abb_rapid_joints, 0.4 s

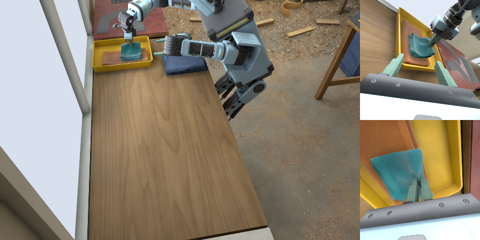R joints 121 34 -96 75 -94 94 -131, 605 -277 90, -4 -20 -98, -14 -97 20, 8. L joints 132 -2 -117 122 -164 81 148, 448 -126 140, 80 -47 -37, -29 -84 46, 77. Torso joints 382. Base. Camera 589 1409 1198, -12 -65 -75, -98 18 0
T_ROB_R: MoveAbsJ [120.6,33.8,-96.4,74.7,-94.4,94.4,-131.1], vmax, fine, tool0;
T_ROB_R: g_MoveTo 7.9;
T_ROB_L: MoveAbsJ [131.8,-2.3,-117.4,121.8,-163.9,80.6,148.4], vmax, fine, tool0;
T_ROB_L: g_MoveTo 76.7;
Set_torso [381.7];
Set_base [0.0,0.0,0.0];

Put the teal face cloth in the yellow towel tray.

T_ROB_R: MoveAbsJ [119.6,35.2,-96.1,75.6,-94.6,92.6,-131.5], vmax, fine, tool0;
T_ROB_R: g_MoveTo 4.7;
Set_base [0.0,0.1,0.0];
